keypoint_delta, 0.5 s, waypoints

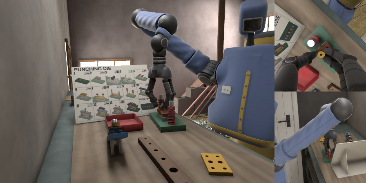R 97 187 835, 0 100 0, 79 0 -61, 23, tips 0 -23 176, 15 22 178, -15 22 178. Camera 281, 0 15 99, 100 3 0

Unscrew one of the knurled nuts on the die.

R501503501520499489478500509t500518495i500486496m500487497
